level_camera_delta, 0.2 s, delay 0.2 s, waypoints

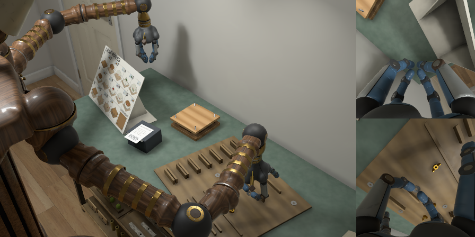R 212 1129 1012, 0 100 0, -58 0 81, 15, tips 0 -17 162, 138 0 164, 0 19 162, -138 0 164. L -199 955 1784, 0 100 0, -71 0 -71, 16, tips 0 18 179, 18 0 179, 0 -18 178, -18 0 179. Base. Camera 1193, -3 60 80, 100 5 0

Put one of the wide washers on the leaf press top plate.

R478490549501509500498t500501499i500500500m500499499r500500500 L500500500500502499499t500500500i500500500m500500500r500500500 B500500500
